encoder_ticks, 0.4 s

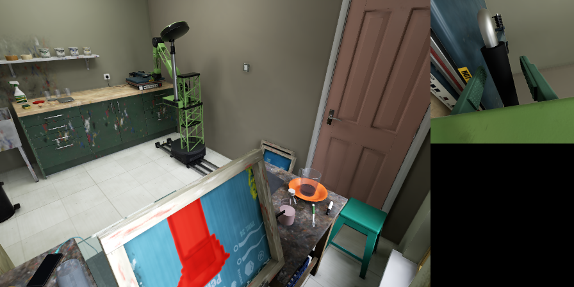R joints 5 37 134 0 -78 90, 866 -76 1120, 99 -9 -7, 7 -1 100, 62. Torso joints 684. Base. Camera -2151 1899 1736, 58 -67 -46, -76 -65 0
2109,2472,3575,2049,1166,3072,62,684,0,0,2048

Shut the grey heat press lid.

2109,2457,3613,2049,1151,3072,69,684,0,0,2048
